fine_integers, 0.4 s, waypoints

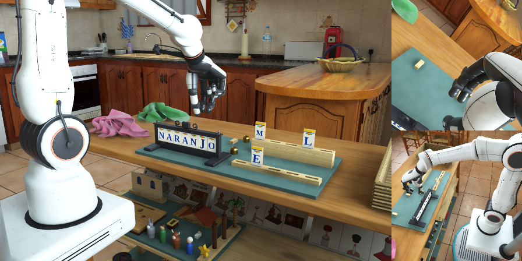R 599 -36 164, 0 -1 -100, 100 8 0, 37, tips 21 37 176, 33 95 177, 9 96 178, -14 57 94, -31 55 85. Camera -351 -650 425, 79 54 -29, 56 -83 -1
59904,-3605,16417,21254,23045,-85,3727,2144,3711,17614,3341,9549,17749,862,9588,17779,-1384,5707,9351,-3062,5533,8467

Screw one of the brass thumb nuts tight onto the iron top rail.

72891,-10781,15609,19717,24390,-19,3716,2158,3715,17616,3339,9556,17747,859,9614,17769,-1391,5720,9328,-3037,5533,8478
